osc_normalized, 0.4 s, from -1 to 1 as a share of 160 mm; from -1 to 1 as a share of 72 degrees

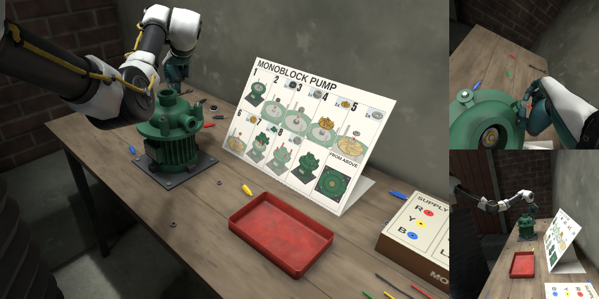R 587 -380 192, -9 1 -100, 95 31 -9, 6, tips 18 31 106, 19 61 107, 6 43 64, -9 40 58, -22 40 52. Base. Camera -301 -445 592, 82 -7 -57, -10 -100 -1

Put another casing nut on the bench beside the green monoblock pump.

[-0.011, 0.002, 0.006, -0.054, 0.007, -0.634, 0.82, 0.001, 0.007, 0.000, -0.007, 0.003, 0.000, 0.000, 0.000, 0.037, -0.006, 0.006, 0.033, -0.004, -0.008, 0.036, 0.000, 0.000, 0.000]
